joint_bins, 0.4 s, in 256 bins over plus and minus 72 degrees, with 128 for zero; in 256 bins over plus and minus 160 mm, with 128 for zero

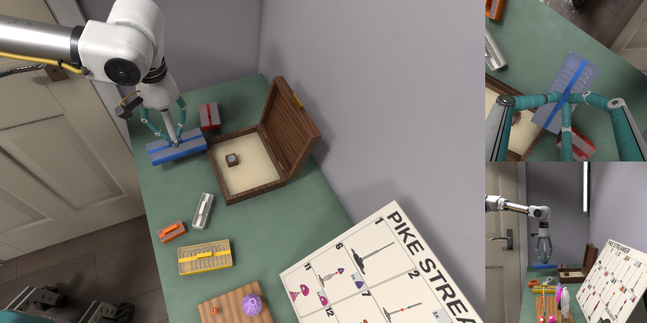R joints 136 -16 107 103 61 77 67, 582 -454 85, 1 -1 -100, 83 56 0, 3, tips 0 -12 199, 4 3 199, -5 3 198. Torso joints 178. Base. Camera 206 -689 645, 52 9 -85, 19 -98 1

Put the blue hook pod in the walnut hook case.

127 152 123 110 125 127 123 6 128 128 128 128 128 128 128 128 128 127 128 128 128
